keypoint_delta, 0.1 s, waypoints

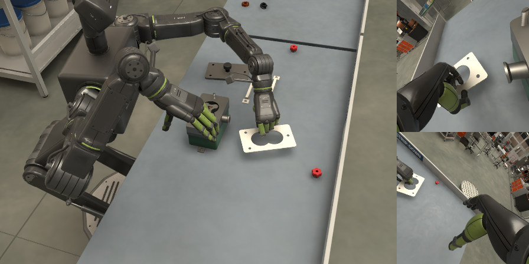R -70 736 729, 0 100 0, 99 0 -16, 96, tips 15 -12 123, 21 106 124, 4 106 125, -13 107 122, -28 104 102. L 137 1048 1009, 1 100 2, -10 -2 99, 7, tips 18 -30 107, 18 -62 109, 6 -44 66, -10 -40 60, -20 -37 57. Base. Camera 1092, -5 72 70, 100 7 0

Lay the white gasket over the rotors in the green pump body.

R499500500501500500501499500 L479475508496500489502500505t501491495i502511494m500500500r500500500l501500500 B500500500
